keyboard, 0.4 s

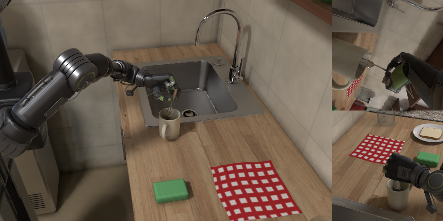R 34 637 910, 49 38 -78, 87 -15 48, 0, tips 19 40 96, 23 57 95, 6 50 66, -12 47 59, -26 45 54. Camera 800, 0 60 80, 100 -1 0

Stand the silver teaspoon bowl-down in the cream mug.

> d4 f44 w2
